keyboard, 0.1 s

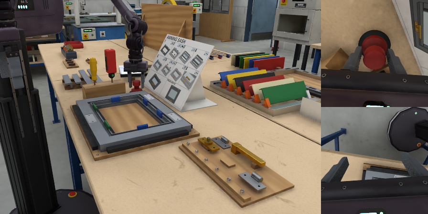R -365 185 651, 0 100 0, -65 0 76, 110. L -120 413 1315, 0 100 0, 98 0 -18, 51. Base. Camera 452, 0 37 93, 100 0 0

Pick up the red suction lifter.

L> x33
